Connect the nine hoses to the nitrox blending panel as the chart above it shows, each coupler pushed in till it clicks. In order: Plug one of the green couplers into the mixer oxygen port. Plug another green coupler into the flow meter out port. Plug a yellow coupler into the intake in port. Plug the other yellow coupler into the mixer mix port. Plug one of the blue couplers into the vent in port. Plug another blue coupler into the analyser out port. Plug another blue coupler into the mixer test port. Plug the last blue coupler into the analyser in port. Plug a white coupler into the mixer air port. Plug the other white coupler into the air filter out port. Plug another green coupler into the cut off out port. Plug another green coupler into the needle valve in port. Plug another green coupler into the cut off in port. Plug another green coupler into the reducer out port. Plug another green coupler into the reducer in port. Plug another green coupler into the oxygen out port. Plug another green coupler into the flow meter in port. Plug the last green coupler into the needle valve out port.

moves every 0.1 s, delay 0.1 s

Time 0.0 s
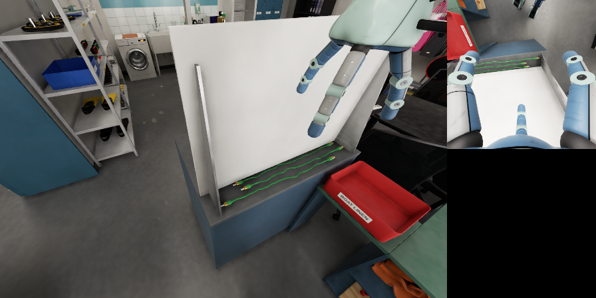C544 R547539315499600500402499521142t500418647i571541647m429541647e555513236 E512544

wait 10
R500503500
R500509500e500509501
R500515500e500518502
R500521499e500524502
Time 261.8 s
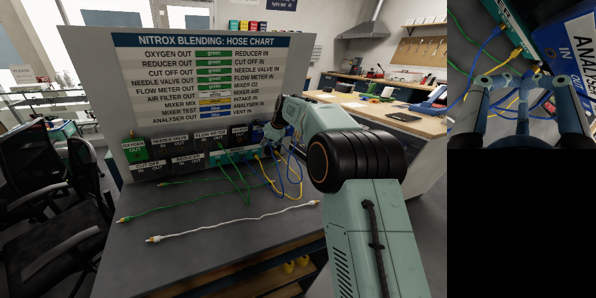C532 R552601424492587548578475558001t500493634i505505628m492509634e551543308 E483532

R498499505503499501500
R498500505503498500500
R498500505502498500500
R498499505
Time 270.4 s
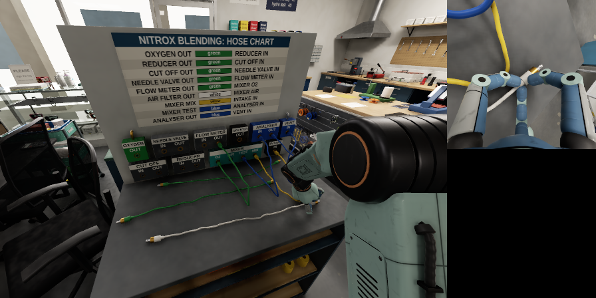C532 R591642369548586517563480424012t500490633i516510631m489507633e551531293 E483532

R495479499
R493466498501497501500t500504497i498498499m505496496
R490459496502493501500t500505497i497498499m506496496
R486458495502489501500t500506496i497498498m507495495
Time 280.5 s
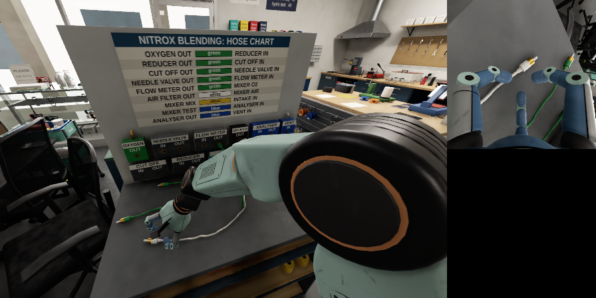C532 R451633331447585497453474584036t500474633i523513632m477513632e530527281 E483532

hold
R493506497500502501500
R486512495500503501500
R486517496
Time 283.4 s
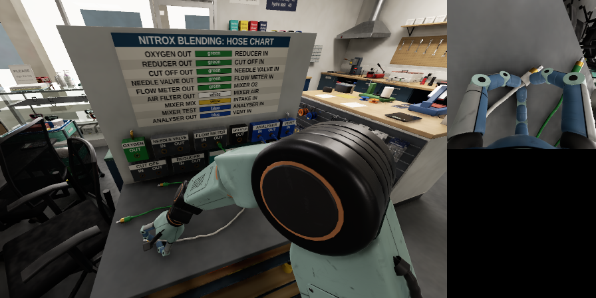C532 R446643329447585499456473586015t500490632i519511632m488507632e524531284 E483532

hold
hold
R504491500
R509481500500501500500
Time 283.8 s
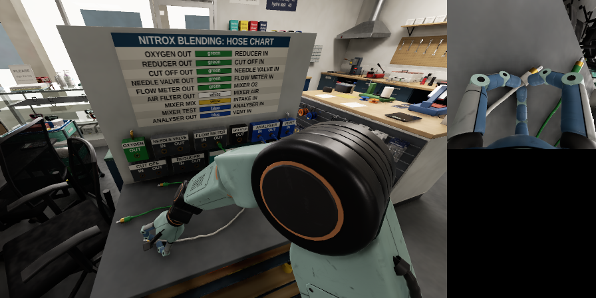C532 R446641329447585499456473586012t500490632i516509630m489507632e525530284 E483532

R516470501500502500500t500503498i498499499m504497497
R520463503500504500500t500504498i497498499m505496497
R525460509500508500500m506496497
R529460516500511499500t500505497i497498499m507495496
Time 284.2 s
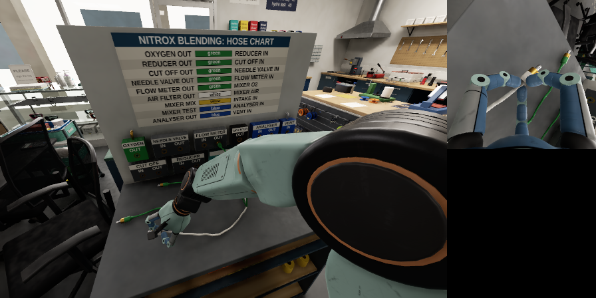C532 R455626331446584503462472588010t500490632i514508630m489507632e534524275 E483532

R532463522500514498500t500506496i496498498m508495494
R533468525499515498500t500507496i496497498m509494494
R535474527499517499500t500507495i495497498m510493493
R538479527500518499500t500508495i495497498
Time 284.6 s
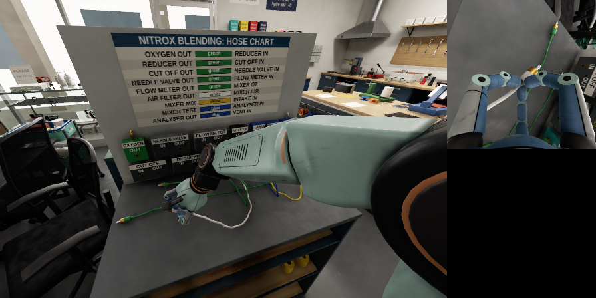C532 R469612342449585514483474595008t500491633i512507628m490507633e542520267 E483532

R539484525500518498500t500509494i495497498m512492491
R539488524500518498500
R539492523500519498500t500510493i496498499m513490490
R540495522499519499500
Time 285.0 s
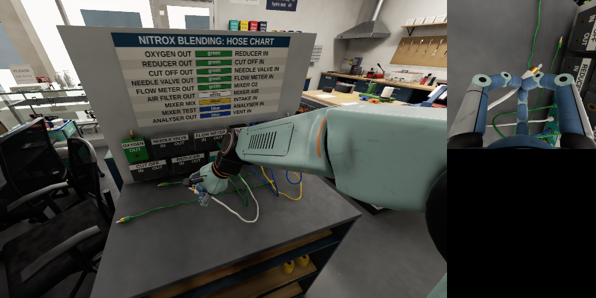C532 R484607351455586525505474596004t500492633i508504627m491508633e545519264 E483532

R540497521499519499500t500511492i496497498m514489488
R540498522500518498500t500512491i495497497m515488487
R539498523500518498500
R538497525499519499500t500513491i494496496m516487486
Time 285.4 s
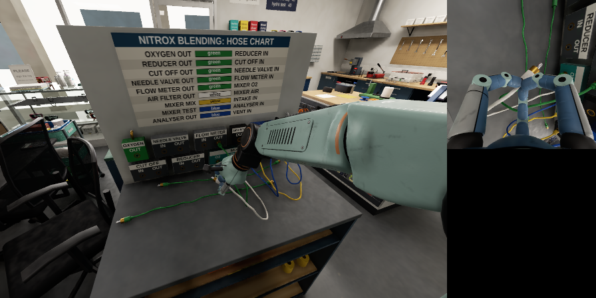C532 R502605361464587535531475592002t500492633i506504627m491508633e546518262 E483532

R537496528499519499500t500514490m517487485
R536496531499519498500t500514489i493495494m518486484
R534494536499519498500t500515489i492494494m519486483
R531492540499518499500
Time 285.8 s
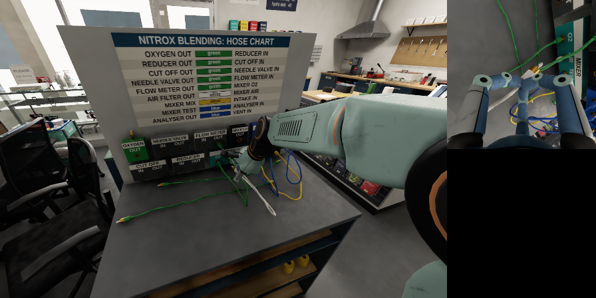C532 R518603374476588542555477580002t500493633i506505627m492509634e546519266 E483532

R527492544500517499500t500516487i491494492m520485481
R522492547500517499500t500517486i490493491m520484479
R515495550500515499500
R508499550500512499500t500518485i489492490m521483478
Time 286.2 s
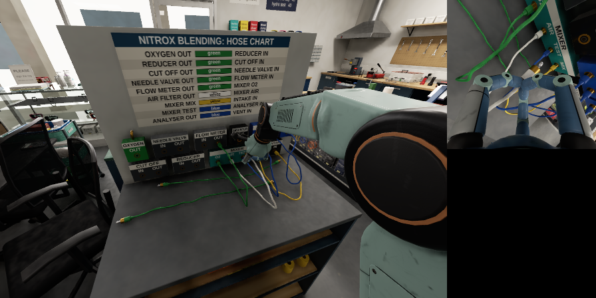C532 R530600396489589545574478563002t500493634i506505628m492509634e545526283 E483532

R499503545500508499500
R493506535501505500500t500519484i488491489m523483476
R492506525
R494503517i487491488m523482475
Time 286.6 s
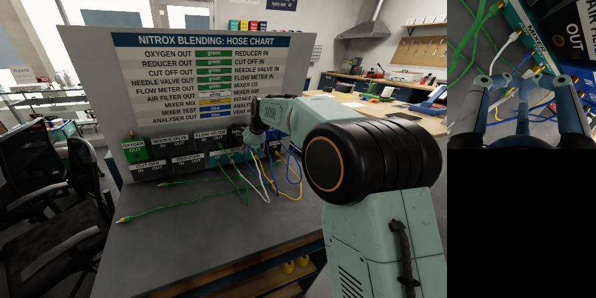C532 R528601412493589545580478556001t500493634i506505628m493509634e543535298 E483532

R496502509i488491489m522482477
Rt500515488i492493493m518484482
hold
hold
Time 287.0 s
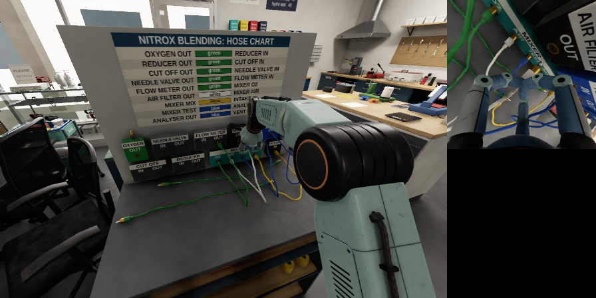C532 R527602414493589546580477556001t500493634i506505628m492509634e542537300 E483532

Rm519485482
R500499501
R499498503501498500500
R497499504502498500500
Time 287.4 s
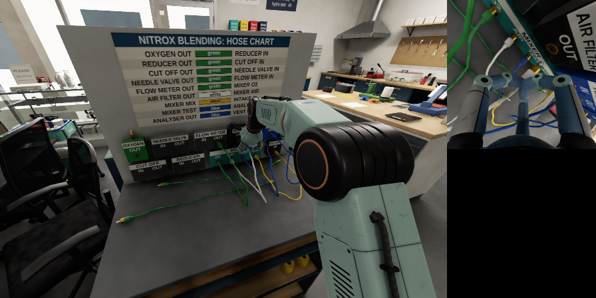C532 R527602415493588546579477556001t500493634i506505628m493509634e542537300 E483532

R497499505502498500500
R497498505502498500500
R497498505502498500500
R497499504501498500500
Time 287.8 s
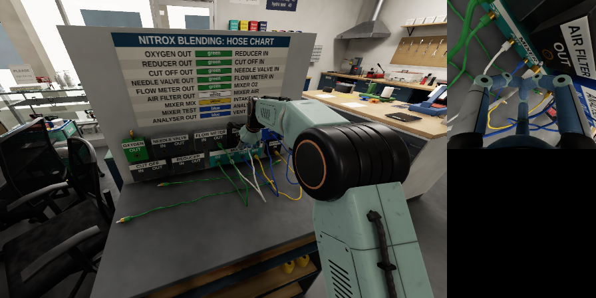C532 R526601417491587548577475558001t500493634i506505628m493509634e542537301 E483532

R497499504501497500500
R498499505502498500500
R498499505
R498500505
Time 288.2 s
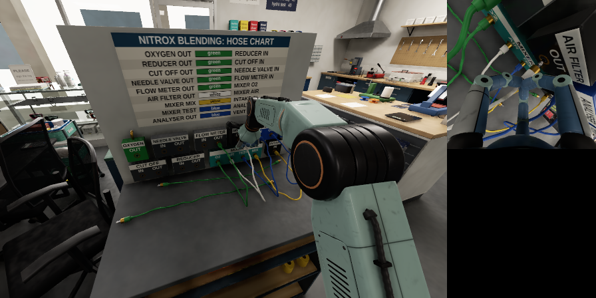C532 R525600419490586550576474560001t500493634i506505628m493509634e542538302 E483532

R498500505
R498500505
R499500505
R499500506
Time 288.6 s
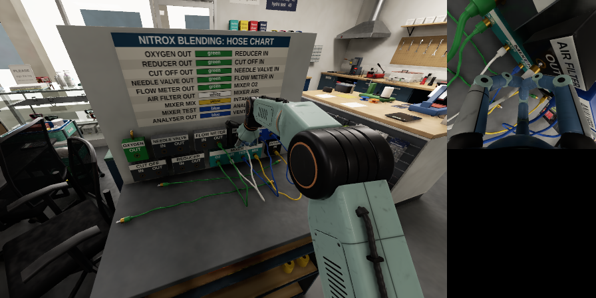C532 R524601421490586550576474560001t500493634i506505628m493509634e542540304 E483532

R498500507t500517487i490493492m520484481
R497500507t500518485i488492490m522483478
R498500507t500520483i486491487m523482475
R498500508t500521482i486490486m525482473
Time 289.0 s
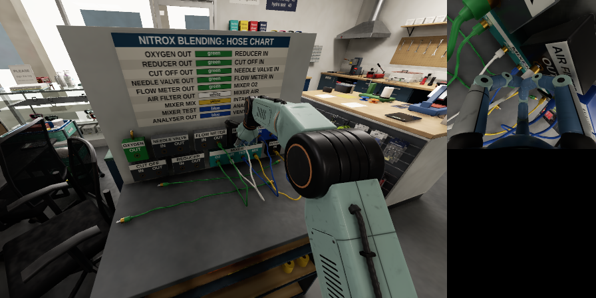C532 R523600423490586550576474560001t500493634i505505628m492509634e541541306 E483532

R497501510
R496501511
hold
hold
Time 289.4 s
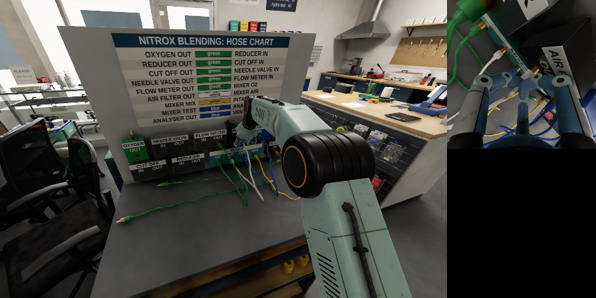C532 R523601425490586550576474560001t500493634i505505627m492509634e541543308 E483532

hold
R499500503
R500499500500500500500t500514487i492494492m518486480
R501499499t500497496i505501500m502495492
R501499497t500484499i516507504m488503497
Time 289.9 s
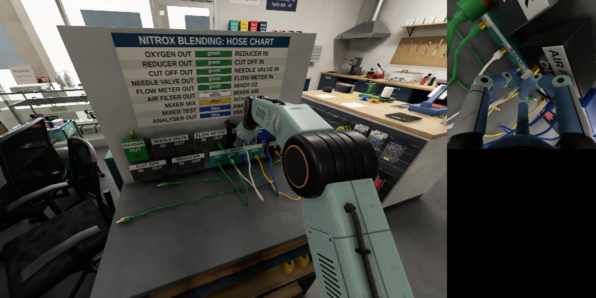C532 R523601424490586550576474560001t500493634i505505628m492509634e541543307 E483532

R501499496t500482501i517509506m485505499
R501499495t500484501i515508505m485506501
R502499495t500494500i506504502m493503501
R502497493t500499499i502501500
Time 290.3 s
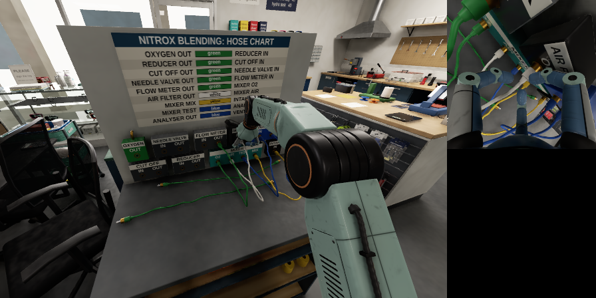C532 R524600422490586550576474560036t500473633i522513633m478513632e541541305 E483532

R503493492m500500501
R503488490
R504484488
R504480486
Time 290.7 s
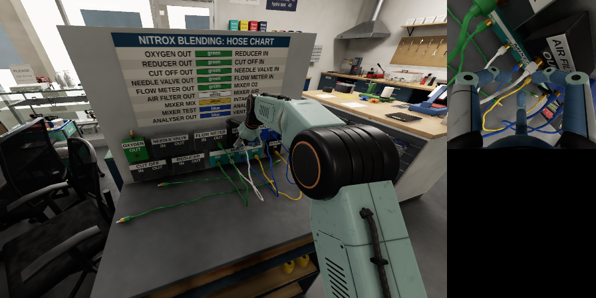C532 R525596418490586550576474560037t500474633i523513632m477513633e542537300 E483532

R504479487
R502478487
R498477480500498500500
R492478472500496500500
